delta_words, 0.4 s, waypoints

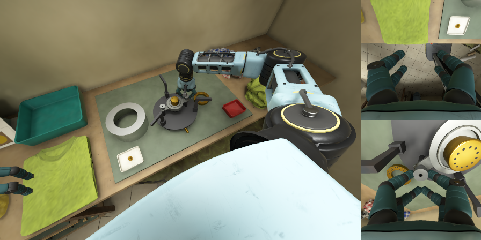R 35 533 488, 6 98 18, -99 4 11, 22, tips 19 -19 131, 19 19 130, -19 7 127, -19 -5 127. L -407 351 12, 2 100 1, 89 -3 46, 62, tips 19 39 131, 19 -39 131, -19 -39 131, -19 39 131. Base. Head -34 59. Camera 665, 0 86 51, 100 0 0

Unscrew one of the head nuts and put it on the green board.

R left 13 near 5 tipnear 2 ccw 50 tipleft 3 close 14t500505499i500492498m500499500r500501500 L right 0 open 1t500500500i500500500m500500500r500500500 B500500500
